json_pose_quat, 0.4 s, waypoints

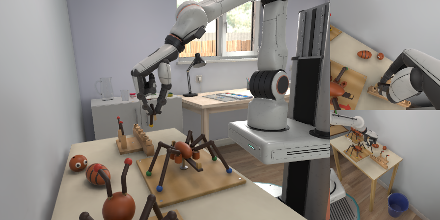R 546 161 869, 0 -2 -100, 100 7 0, 0, tips 22 53 176, 24 79 178, 9 64 89, -14 61 80, -31 59 73. Base. Camera 582 763 992, -12 -97 -21, -99 13 -5
{"arm": {"position": [0.546, 0.161, 0.869], "rotation": [0.005, 0.682, 0.731, -0.007], "gripper": 0.000, "thumb": [0.022, 0.053, 0.176], "index": [0.024, 0.079, 0.178], "middle": [0.009, 0.064, 0.089], "ring": [-0.014, 0.061, 0.080], "little": [-0.031, 0.059, 0.073]}, "base": [0.000, 0.000, 0.000]}

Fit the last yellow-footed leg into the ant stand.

{"arm": {"position": [0.532, 0.208, 0.863], "rotation": [0.000, 0.504, 0.863, -0.006], "thumb": [0.023, 0.069, 0.170], "index": [0.026, 0.063, 0.172], "ring": [-0.014, 0.062, 0.080]}}
